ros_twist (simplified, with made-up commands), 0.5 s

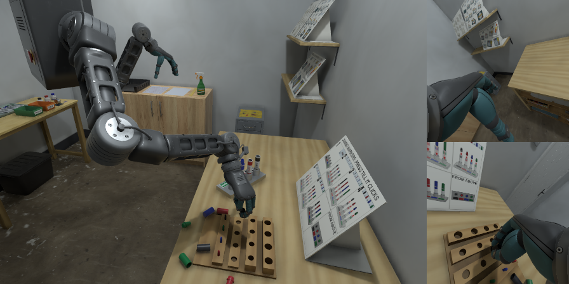R 296 -630 116, -1 -1 -100, -22 -97 2, 7, tips 15 36 124, 24 57 125, 6 58 125, -10 42 57. L 454 70 421, 0 0 -100, -100 0 0, 96, tips 15 12 123, 21 -106 124, 4 -106 125, -13 -107 122. Camera -189 -1026 669, 59 67 -44, 76 -65 2

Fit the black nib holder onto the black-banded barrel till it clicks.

right_twist: {linear: {x: 0.196, y: 0.124, z: 0.058}, angular: {x: -0.03, y: -0.01, z: 0.97}}
right_gripper: {position: 0.000}
right_thumb: {thumb_x: 0.000, thumb_y: 0.000, thumb_z: 0.000}
right_index: {index_x: 0.000, index_y: 0.000, index_z: 0.000}
right_middle: {middle_x: 0.000, middle_y: 0.000, middle_z: 0.000}
right_ring: {ring_x: 0.000, ring_y: 0.000, ring_z: 0.000}
left_twist: {linear: {x: 0.000, y: 0.000, z: 0.000}, angular: {x: 0.00, y: 0.00, z: 0.00}}
left_gripper: {position: 0.096}
left_thumb: {thumb_x: 0.000, thumb_y: 0.000, thumb_z: 0.000}
left_index: {index_x: 0.000, index_y: 0.000, index_z: 0.000}
left_middle: {middle_x: 0.000, middle_y: 0.000, middle_z: 0.000}
left_ring: {ring_x: 0.000, ring_y: 0.000, ring_z: 0.000}
